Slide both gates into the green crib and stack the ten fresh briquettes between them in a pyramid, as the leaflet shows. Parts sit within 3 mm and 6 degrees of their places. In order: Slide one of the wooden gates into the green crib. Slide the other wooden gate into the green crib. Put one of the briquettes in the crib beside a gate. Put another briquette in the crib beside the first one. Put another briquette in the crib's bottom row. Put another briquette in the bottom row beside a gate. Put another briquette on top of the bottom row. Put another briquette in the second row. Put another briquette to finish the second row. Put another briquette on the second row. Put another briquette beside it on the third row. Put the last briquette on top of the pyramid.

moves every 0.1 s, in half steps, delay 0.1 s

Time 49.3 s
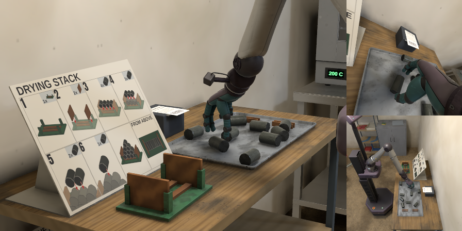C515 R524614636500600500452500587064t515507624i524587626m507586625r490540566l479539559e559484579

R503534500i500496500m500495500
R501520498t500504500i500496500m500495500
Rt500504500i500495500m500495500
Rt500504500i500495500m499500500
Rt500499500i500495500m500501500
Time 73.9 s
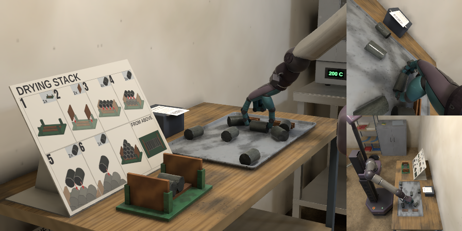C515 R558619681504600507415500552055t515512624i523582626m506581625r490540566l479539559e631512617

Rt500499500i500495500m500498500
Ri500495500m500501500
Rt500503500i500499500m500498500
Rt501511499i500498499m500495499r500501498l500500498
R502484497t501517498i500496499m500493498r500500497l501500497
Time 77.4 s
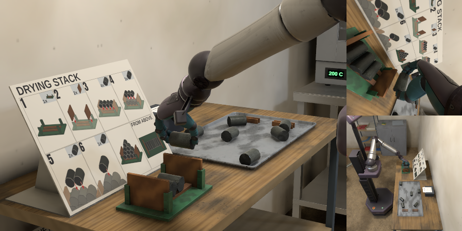C515 R496596562526583549412500548050t516514625i524579626m507579625r490543556l478542551e564512470

R486520469
R494516485
hold
hold
hold
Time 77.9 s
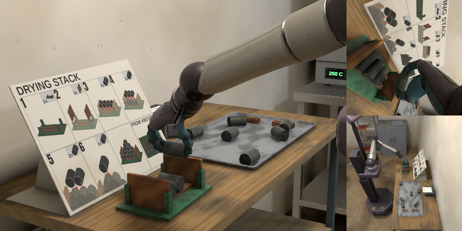C515 R494599558527582550412500548050t516514625i524579626m507579625r490543556l478542551e565518468

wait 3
R505498504
Rt500515498
hold
R503500502
hold
hold
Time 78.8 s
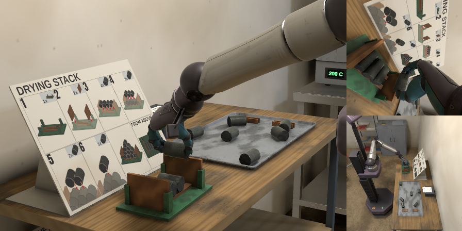C515 R494600559527582550412500548050t516514625i524579626m507579625r490543556l478542551e565518468

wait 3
R504510501
R506526502
R506550505500498500500
R505568504
R505574504
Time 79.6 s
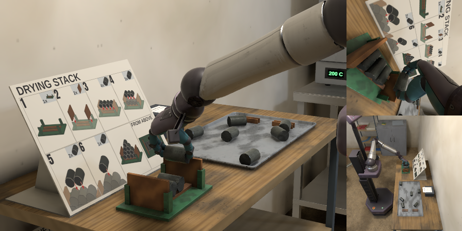C515 R495605559527582550412500547050t516514625i524579626m507579625r490543556l478542551e563521468

R505566504
R505550504
R503532502
hold
hold
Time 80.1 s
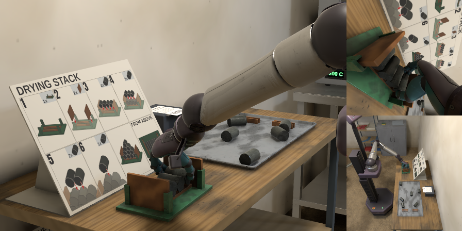C515 R495616559527582551412500547050t516514625i524579626m507579625r490543556l478542551e560528468

hold
Rt500511498i499494499m500494499
Rt500504500i500498500m500498500
Rt500499500i500501500m500501500
Rt500497500i500504500m500503500
Rt500495500i500505500m500505500
Rt500489500i500512500m500512500r500498503l501498502
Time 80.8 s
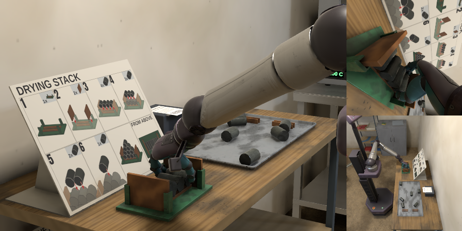C515 R495616559527582550412500547057t515510624i524582625m507582625r490543556l478542551e560528468

Rt500491500i500509500m500509500r500499503l500499503
Rt500495500r500498507l500499504
R502496501l500499503
R502482501r500500504l501497504
R503462500r500500502l501498503e511488496
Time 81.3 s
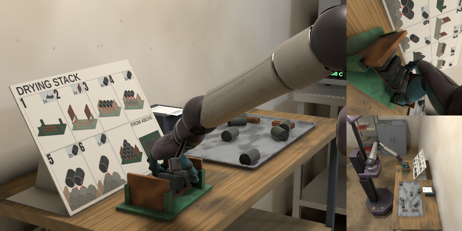C515 R495616560527582550412500547074t515502625i524591626m507591625r490541563l478539556e560527468

R501430498r500500502l501500504e523462493
R504404501499502502500l500500502
R520396523495508503500l500500501
R540408552491516505500r500499501
R563442585487522507500
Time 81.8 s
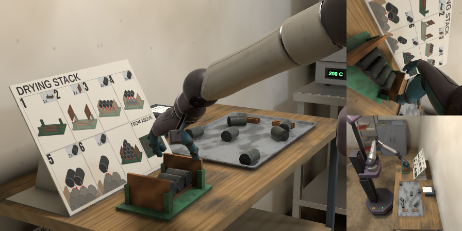C515 R497599562527584548413500550074t515502625i524591626m507591625r490541565l479539559e564515470

R576474606484524510500
R586496617484524510500
R591506620484526513500
R592508622484526513500
R592510622486526514500
